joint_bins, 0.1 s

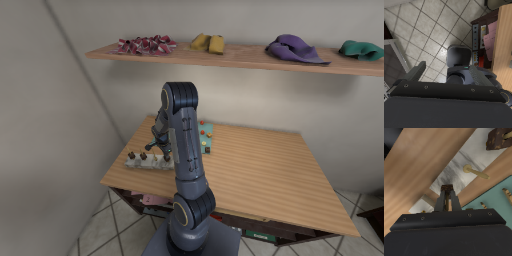R joints 24 24 -13 111 -19 35 -89, 355 -424 902, 0 0 -100, 93 -37 0, 13. L joints -12 3 6 78 -20 105 13, 371 246 1284, 0 0 -100, 0 -100 0, 110. Torso joints 558. Base. Head -64 43. Camera 8 -75 1577, 32 -65 -69, -90 -44 0

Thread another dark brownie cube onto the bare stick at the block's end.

128 126 128 127 128 131 127 31 128 128 128 128 128 128 128 255 128 128 128 128 128 128
